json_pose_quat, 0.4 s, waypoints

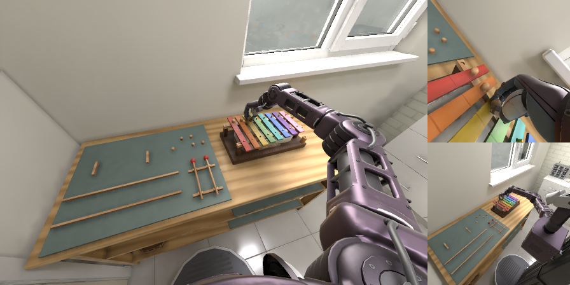R 629 -314 121, 1 1 -100, 95 31 1, 6, tips 13 31 103, 21 50 104, 6 48 103, -9 36 47, -19 35 43. Base. Head -13 47. Camera 127 -21 552, 66 -15 -73, -22 -97 0
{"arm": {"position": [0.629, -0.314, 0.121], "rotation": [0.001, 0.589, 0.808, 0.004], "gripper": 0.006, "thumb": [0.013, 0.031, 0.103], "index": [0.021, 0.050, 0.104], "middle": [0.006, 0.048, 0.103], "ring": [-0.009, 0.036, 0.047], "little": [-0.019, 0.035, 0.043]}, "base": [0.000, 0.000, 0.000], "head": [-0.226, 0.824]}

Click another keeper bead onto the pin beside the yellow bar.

{"arm": {"position": [0.630, -0.313, 0.126], "rotation": [-0.002, 0.588, 0.809, 0.001], "gripper": 0.000, "thumb": [0.014, 0.043, 0.099], "index": [0.019, 0.044, 0.102], "middle": [0.005, 0.042, 0.101], "little": [-0.018, 0.034, 0.044]}, "head": [-0.225, 0.824]}
